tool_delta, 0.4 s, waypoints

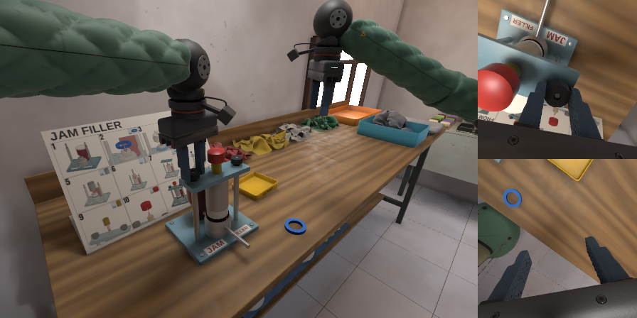R 221 141 654, -1 100 0, -7 0 100, 69. L -93 236 447, 0 100 0, -64 0 -77, 29. Base. Camera 443, 1 42 91, 100 -2 0

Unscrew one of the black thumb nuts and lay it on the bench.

R500500500500500500501 L500501500500500399471 B500500500
